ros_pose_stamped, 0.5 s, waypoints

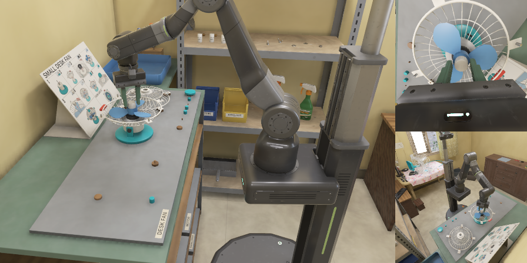R 576 -200 1005, 0 0 -100, 92 39 0, 38. Base. Camera 338 989 1578, -1 -86 -51, -100 0 1
pose: {position: {x: 0.5760, y: -0.2002, z: 1.0046}, orientation: {x: -0.551, y: -0.834, z: 0.000, w: 0.001}}
gripper: {position: 0.0381}
base: {forward: 0.0000, left: 0.0000, turn_left: 0.000}

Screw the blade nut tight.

pose: {position: {x: 0.5768, y: -0.2007, z: 1.0050}, orientation: {x: -0.415, y: -0.910, z: 0.000, w: 0.001}}
gripper: {position: 0.0001}
base: {forward: 0.0000, left: -0.0001, turn_left: 0.000}
